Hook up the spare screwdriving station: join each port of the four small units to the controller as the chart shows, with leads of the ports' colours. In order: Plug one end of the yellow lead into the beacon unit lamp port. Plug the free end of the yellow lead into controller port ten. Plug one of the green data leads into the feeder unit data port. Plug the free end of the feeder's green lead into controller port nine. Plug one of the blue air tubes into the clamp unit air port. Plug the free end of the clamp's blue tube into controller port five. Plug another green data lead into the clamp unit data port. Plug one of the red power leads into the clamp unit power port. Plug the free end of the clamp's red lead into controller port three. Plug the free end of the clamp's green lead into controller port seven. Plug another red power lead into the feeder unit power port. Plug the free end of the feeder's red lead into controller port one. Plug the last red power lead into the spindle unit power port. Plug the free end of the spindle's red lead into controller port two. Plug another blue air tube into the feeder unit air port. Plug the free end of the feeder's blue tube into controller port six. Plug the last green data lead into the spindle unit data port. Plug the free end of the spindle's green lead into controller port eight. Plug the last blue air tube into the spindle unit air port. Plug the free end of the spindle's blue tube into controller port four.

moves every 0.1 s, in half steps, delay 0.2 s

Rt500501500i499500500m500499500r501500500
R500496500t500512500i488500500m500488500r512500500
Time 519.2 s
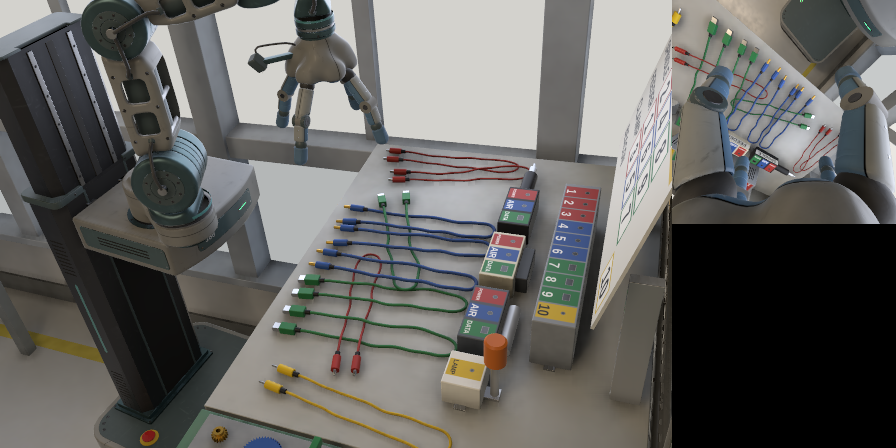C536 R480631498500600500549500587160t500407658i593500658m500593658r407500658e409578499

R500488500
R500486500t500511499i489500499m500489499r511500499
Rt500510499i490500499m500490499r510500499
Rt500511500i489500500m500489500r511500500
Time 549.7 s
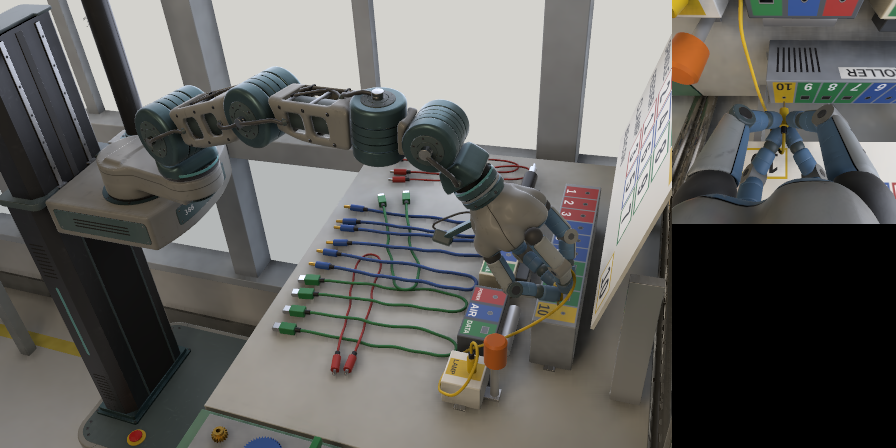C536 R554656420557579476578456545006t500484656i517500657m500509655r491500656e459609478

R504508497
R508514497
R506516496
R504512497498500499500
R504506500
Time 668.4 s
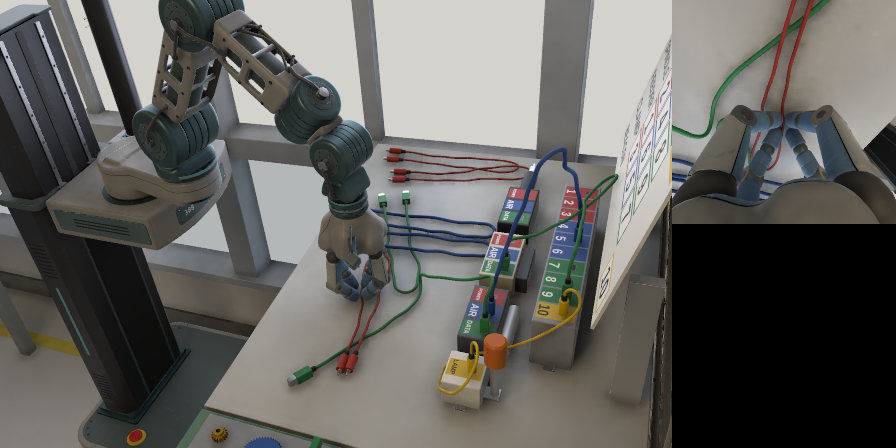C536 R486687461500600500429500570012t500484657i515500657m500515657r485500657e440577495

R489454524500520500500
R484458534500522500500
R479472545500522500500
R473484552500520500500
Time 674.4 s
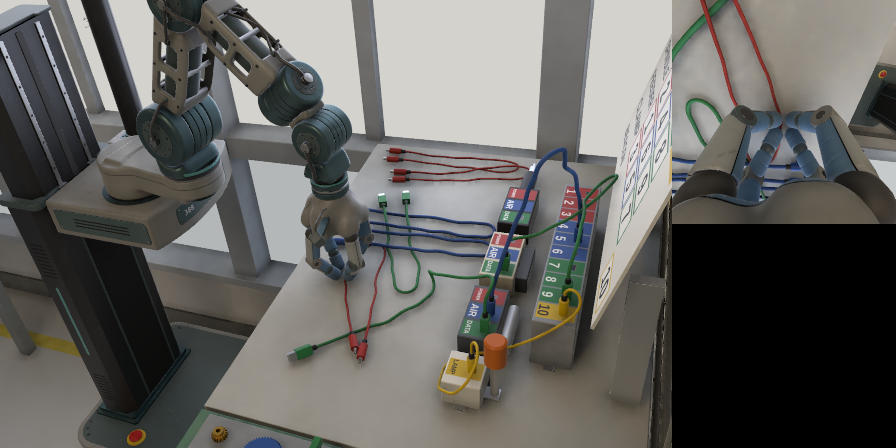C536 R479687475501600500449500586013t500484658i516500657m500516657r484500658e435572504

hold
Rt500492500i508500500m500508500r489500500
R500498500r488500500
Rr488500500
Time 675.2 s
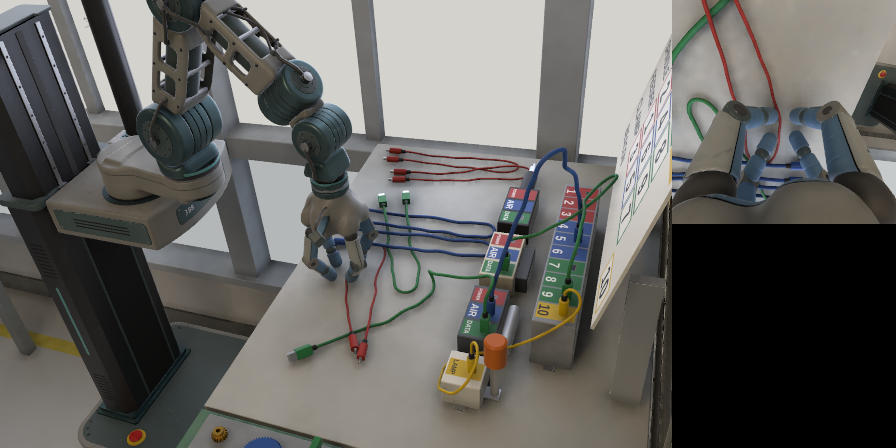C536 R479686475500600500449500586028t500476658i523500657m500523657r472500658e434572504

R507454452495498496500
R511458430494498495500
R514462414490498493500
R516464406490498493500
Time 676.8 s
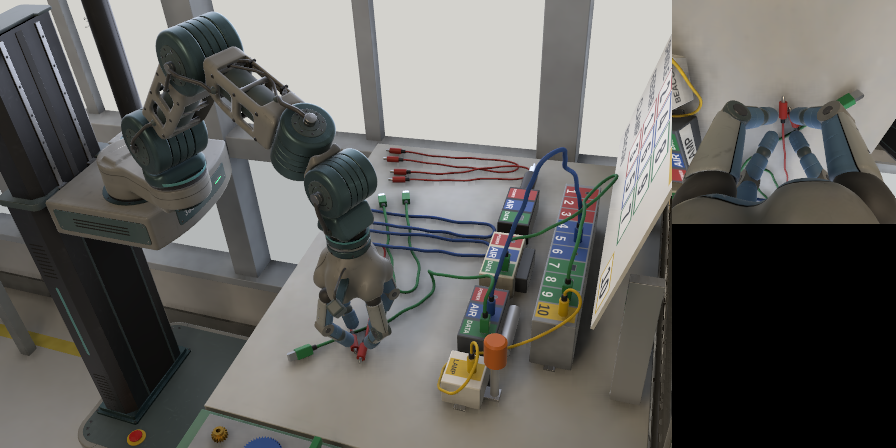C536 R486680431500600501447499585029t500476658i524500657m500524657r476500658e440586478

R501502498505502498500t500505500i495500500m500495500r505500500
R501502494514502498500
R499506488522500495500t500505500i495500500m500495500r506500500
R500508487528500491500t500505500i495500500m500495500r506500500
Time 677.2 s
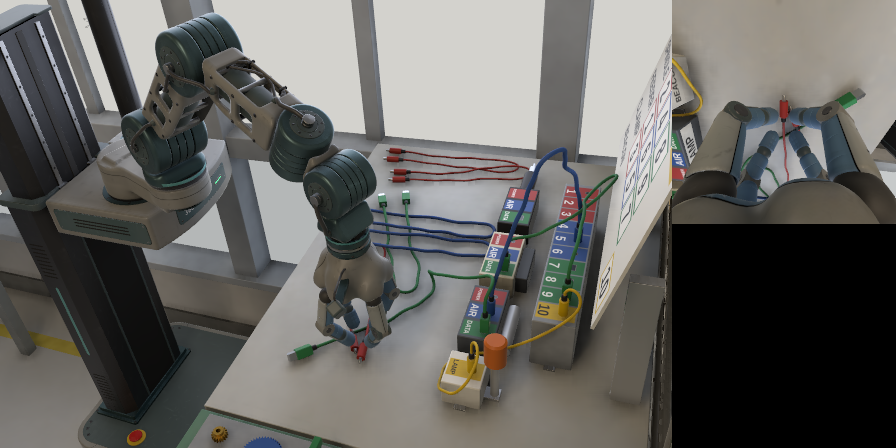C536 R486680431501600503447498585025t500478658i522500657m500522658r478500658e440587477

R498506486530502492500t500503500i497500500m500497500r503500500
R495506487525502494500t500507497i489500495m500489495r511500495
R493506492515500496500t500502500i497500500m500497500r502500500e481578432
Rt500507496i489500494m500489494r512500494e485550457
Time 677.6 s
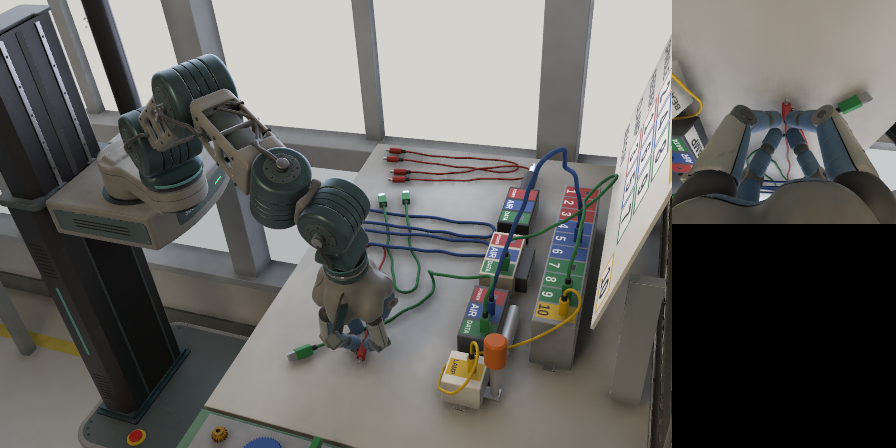C536 R486681428505597522447484584014t500484658i517500657m500517657r484500658e438596465

R494504504t500513493i482500489m500482489r519500489
Rt500502499i497500499m500497499r503500499
Rt500499501i501500501m500500501r499500500
hold
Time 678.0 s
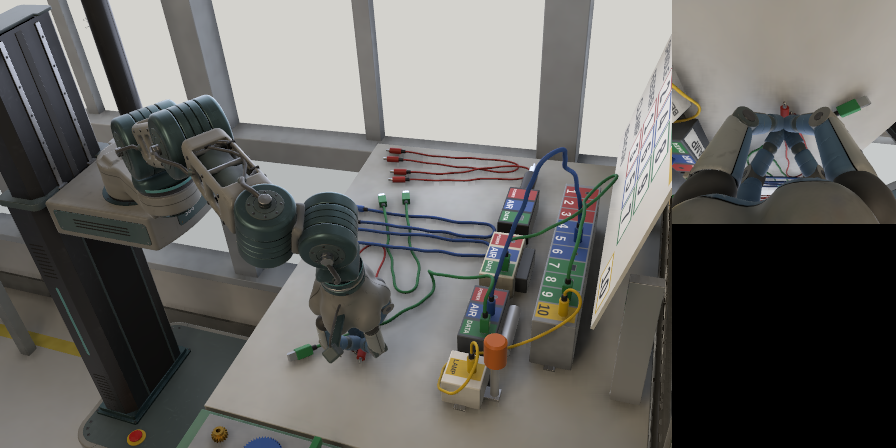C536 R486682428506596526447481583002t500489655i510500654m500511655r490500655e435607456

Rr501500499
R497500501t500498501i503500501m500502501r498500501e492488498 B501500500
R495500502i502500502r498500502e485480499 B503500500
R490500502t500499501e482478500 B504500500
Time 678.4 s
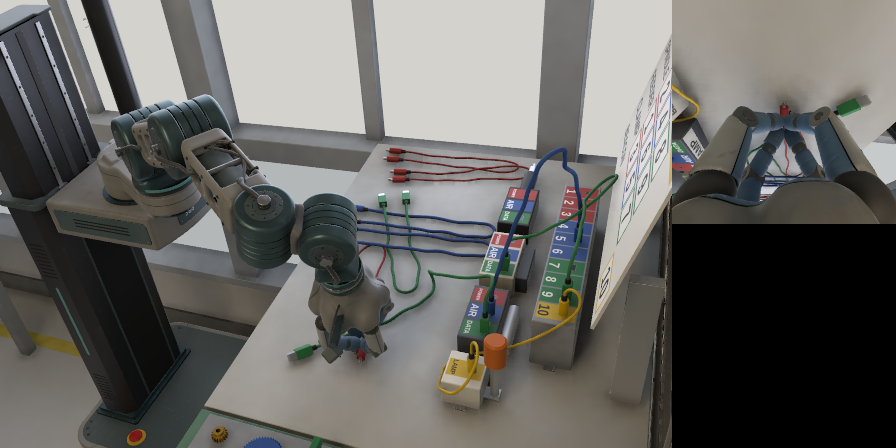C536 R486682428506596526447481583006t500487656i512500656m500512656r488500656e435607456

R489500504i501500501r499500501e483478503 B506500500
R488498507 B507500500
R486500507 B508500500
R484500506 B508500500
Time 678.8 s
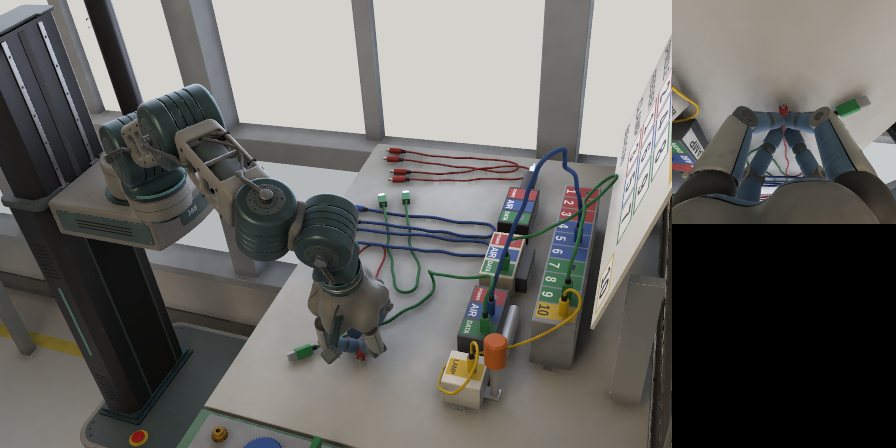C536 R485682428506596526447481583009t500486657i514500658m500514657r486500658e433603456

R484500506 B508500501
R487498505 B507500501
R489498504 B506500500
R491498505 B505500500
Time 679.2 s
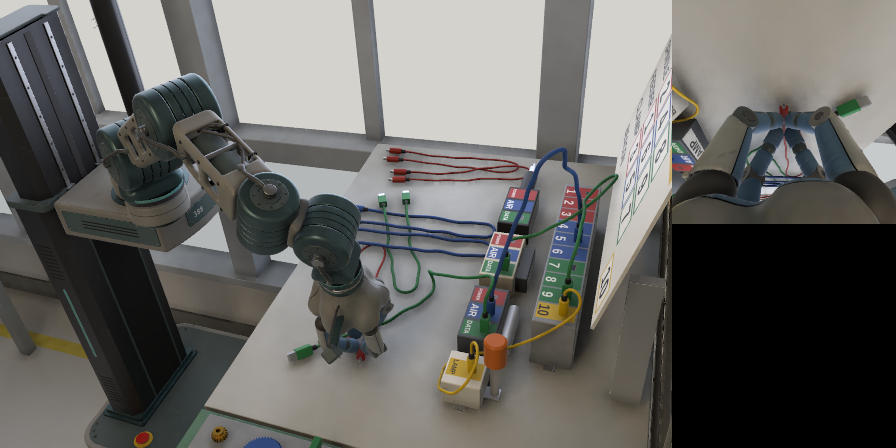C536 R485682428506596526447481583009t500486657i514500658m500514657r486500658e433598456

R494500504
hold
hold
hold
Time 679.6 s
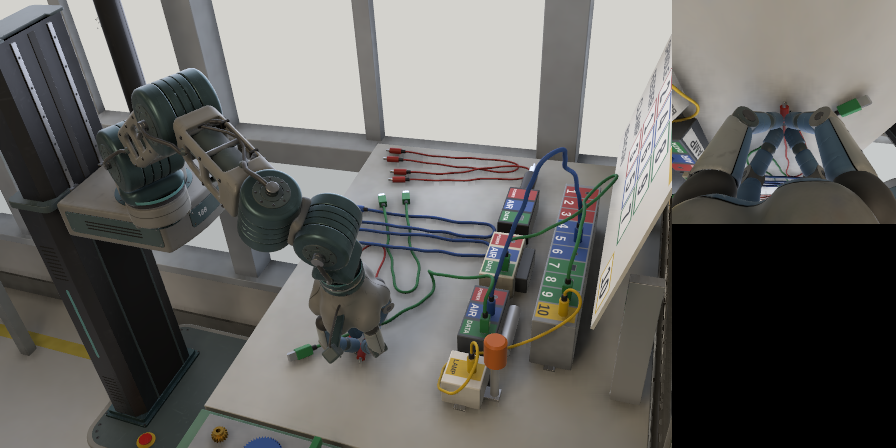C536 R486682428506596526447481583009t500486657i514500658m500514657r486500658e433597456

hold
R500500500500494500500
R500500500498488499500
R500502500497482501500
R498502499497478501500
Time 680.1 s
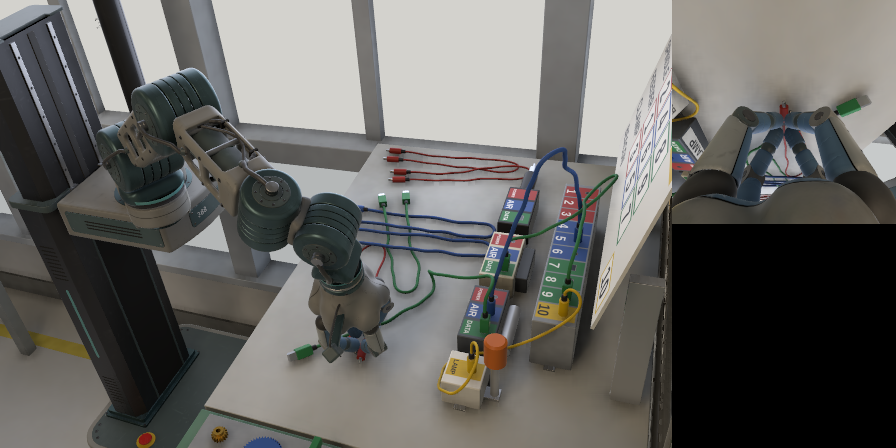C536 R485682428506596526446481582009t500486657i514500658m500514657r486500658e433597456

R501502498497476501500
R499502497497476501500
R498502499498482499500
R500500500498488499500
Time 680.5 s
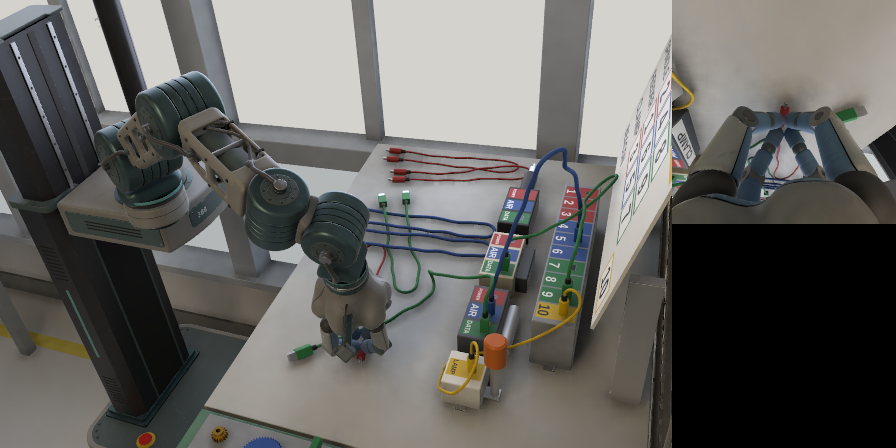C536 R485682428502597525434482573009t500486657i514500658m500514657r486500658e435598456

R500500500
hold
R500506500
R500512500
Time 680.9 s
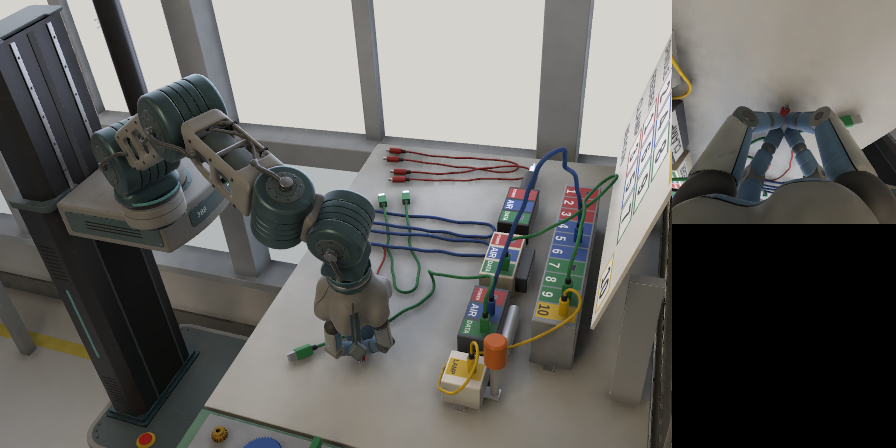C536 R485683428499597524427483566009t500486657i514500658m500514657r486500658e435599456

R508510497
R516504494
R521502492
R523502493
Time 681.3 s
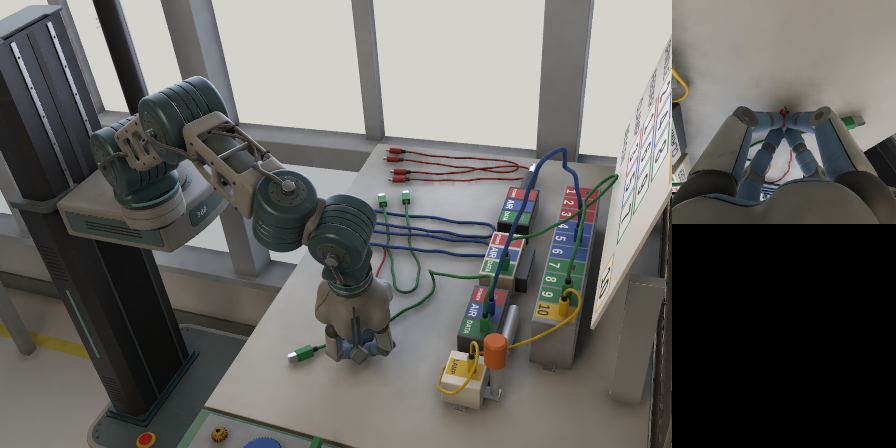C536 R486684428499597524427483566010t500485658i515500658m500514657r486500658e435600455

R523502493500498500500
R520502494t500494500i506500500m500506500r494500500
R512492497t500490500i510500500m500509500r490500500
R503486499497502501500i511500499
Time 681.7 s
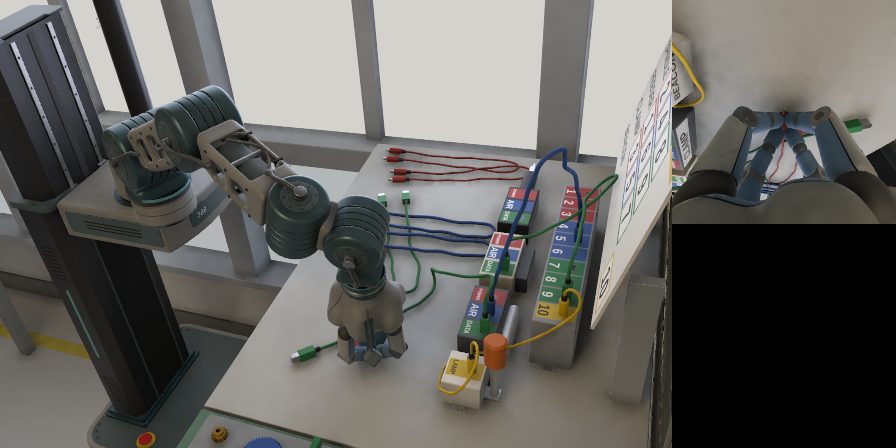C536 R490684426499597524426483566010t500486658i515500658m500515657r486500658e440604455

R503486499496508500500i506500500m500505500
R503492504491512500500t500499500i502500500e476484509
R504496511484518501500
R500494513479522501500i499500500
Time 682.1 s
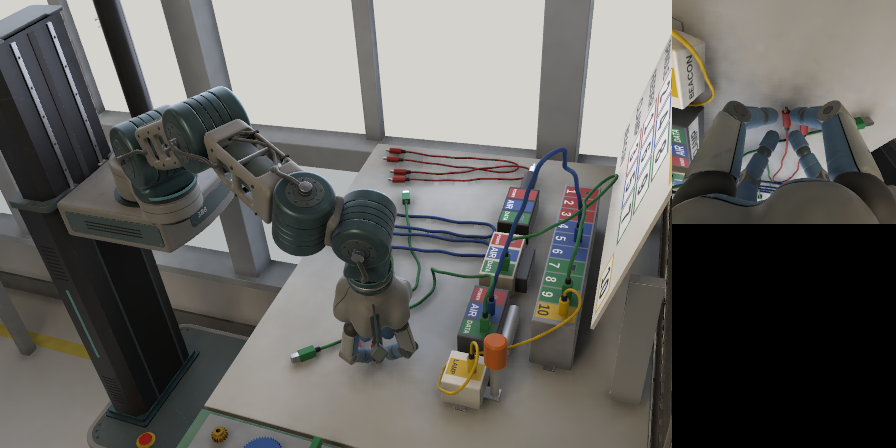C536 R492682426499597523428484567028t500476657i525500657m500523657r477500658e442604455

R502494514479524503500
R505496513479522503500
R504498511481518502500
R501496507487514500500
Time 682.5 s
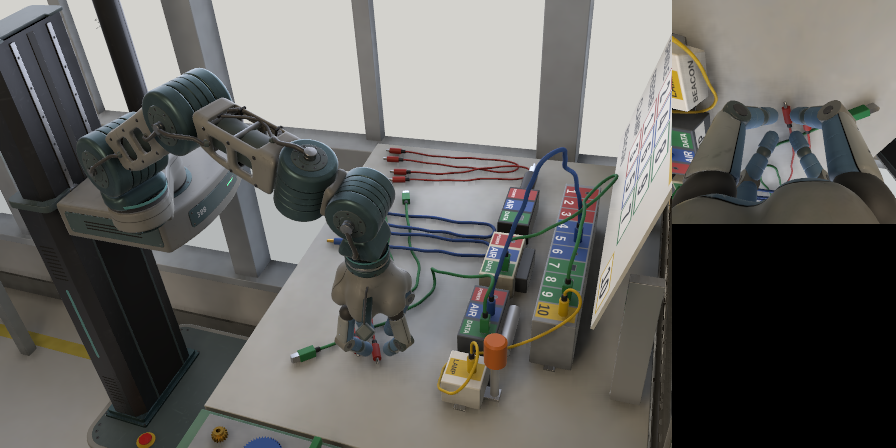C536 R492682428500599510439492579028t500476657i524500657m500524657r476500658e436599462

hold
R502500501497502501500
hold
hold
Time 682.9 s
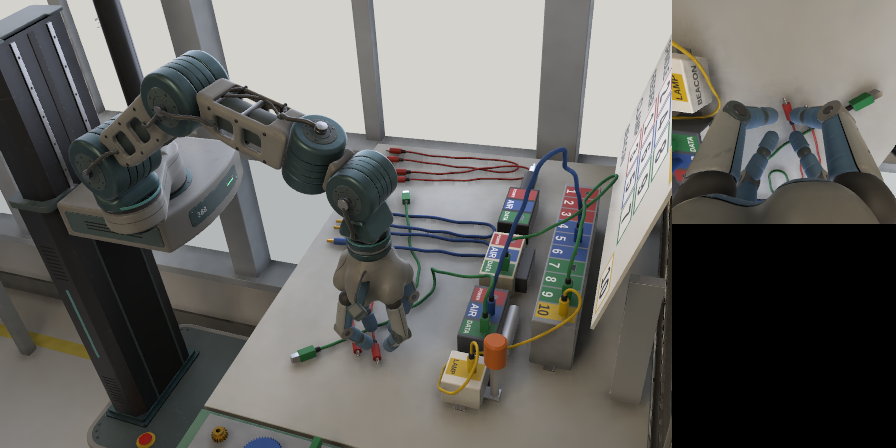C536 R493681429500600500448500585028t500476657i524500657m500524657r476500658e435595467

hold
R504500497 B498500500
R512500494 B495500500
R517500492 B491500500
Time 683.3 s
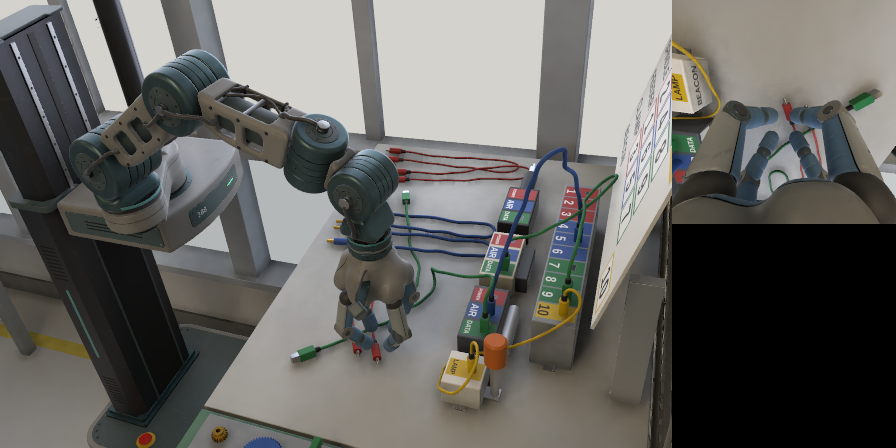C536 R493681429500600500448500585028t500476657i524500657m500524657r476500658e435595467

R519500491 B489500500
R521500492 B489500500
R521500492 B489500500
R519500493 B491500500
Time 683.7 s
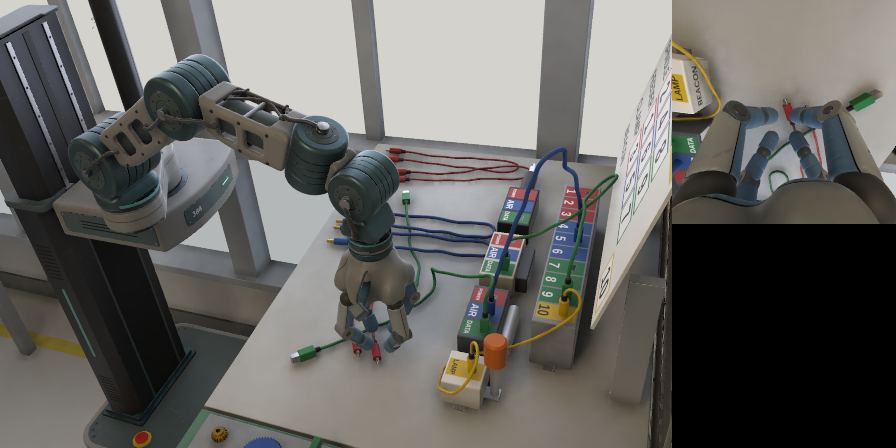C536 R493681429500600500448500585028t500476657i524500657m500524657r476500658e435598468

R509500495 B494500500
hold
R502500501
hold
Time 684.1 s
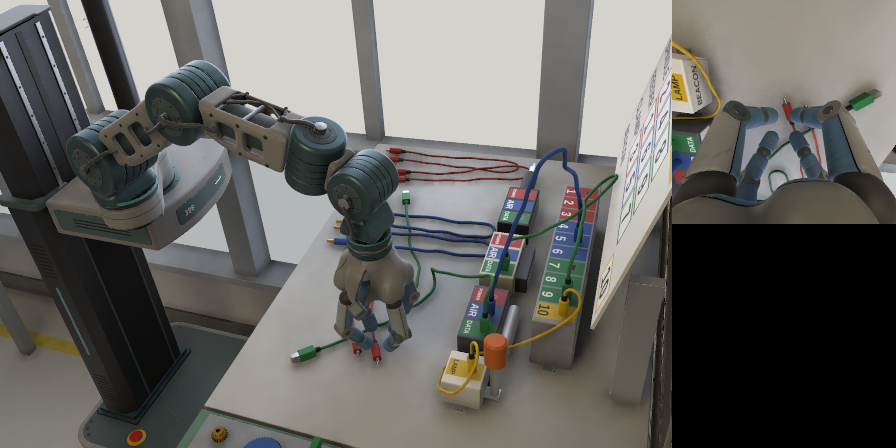C536 R493681429500600500448500585028t500476657i524500657m500524657r476500658e435600468

hold
hold
hold
R503500499 B499500500
R508500497 B496500500
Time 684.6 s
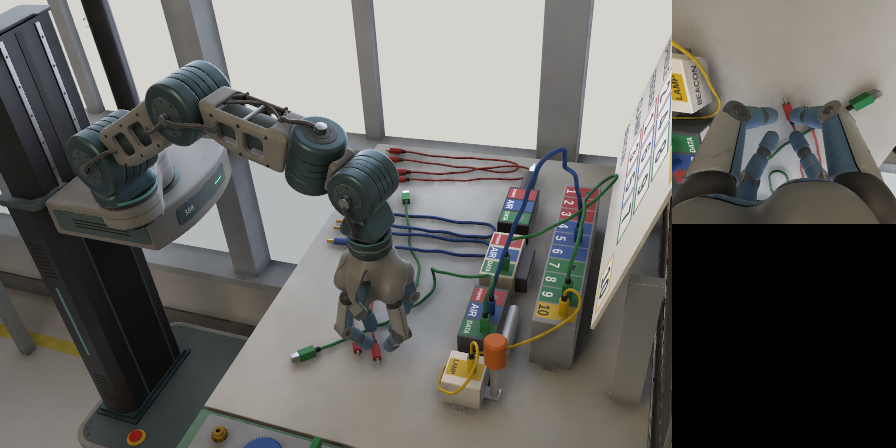C536 R493681429500600500448500585028t500476657i524500657m500524657r476500658e435600469

R516500494 B492500500
R519498491 B490500500
R520500490 B489500500
R521500492 B489500500
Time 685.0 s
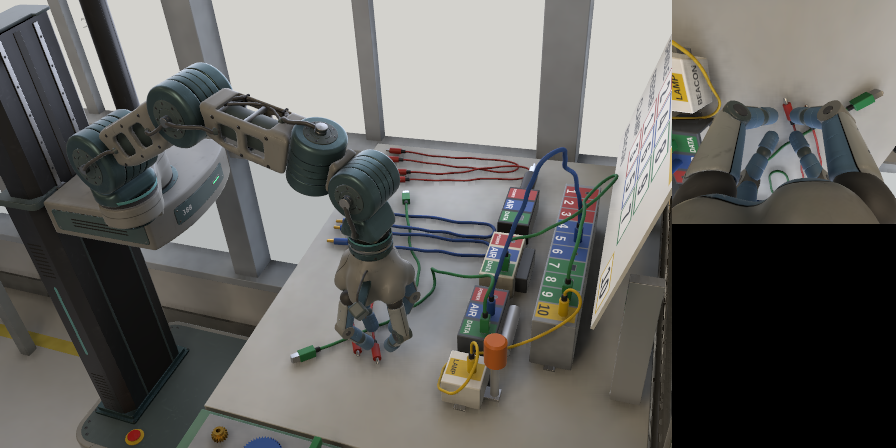C536 R493681429500600500448500585028t500476657i524500657m500524657r476500658e435601469

R519500493 B490500500
R513500495 B493500500
B496500500
hold
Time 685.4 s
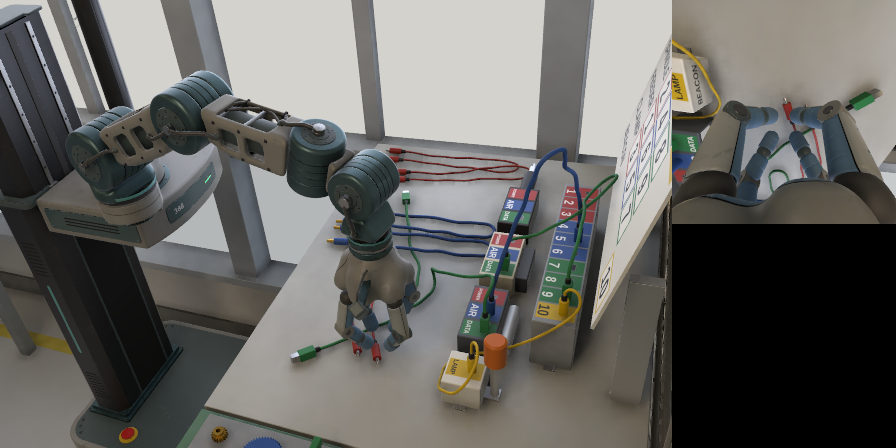C536 R493681429500600500448500585028t500476657i524500657m500524657r476500658e435605470

hold
hold
R497502501503496499500
R495502502505490498500
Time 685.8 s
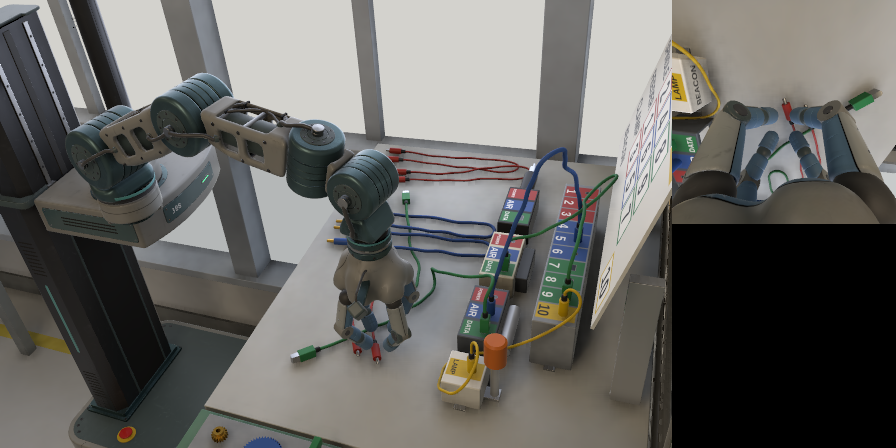C536 R493681429500600500448500585028t500476657i524500657m500524657r476500658e435606470

R492504503509484500500
R492506503510482498500
R494510504510484498500
R494514504507488499500
